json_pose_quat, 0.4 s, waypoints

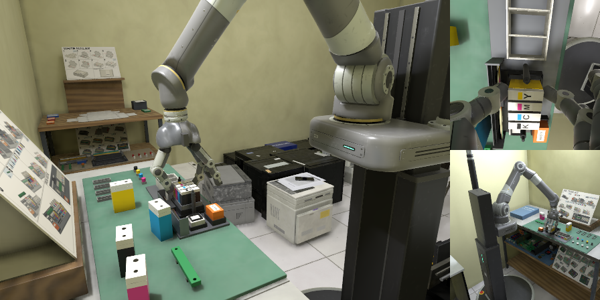R 516 -139 81, -2 -1 -100, -99 -14 2, 48, tips 0 -36 175, 30 99 175, 0 35 178, -30 95 176. Camera 650 628 394, -31 -91 -28, -94 33 -3
{"arm": {"position": [0.516, -0.139, 0.081], "rotation": [0.011, 0.753, -0.657, -0.002], "gripper": 0.048, "thumb": [0.000, -0.036, 0.175], "index": [0.030, 0.099, 0.175], "middle": [0.000, 0.035, 0.178], "ring": [-0.030, 0.095, 0.176]}}

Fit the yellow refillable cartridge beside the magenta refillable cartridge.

{"arm": {"position": [0.516, -0.139, 0.080], "gripper": 0.053, "thumb": [0.000, -0.039, 0.175], "index": [0.030, 0.109, 0.169], "middle": [0.000, 0.038, 0.177], "ring": [-0.030, 0.106, 0.170]}}
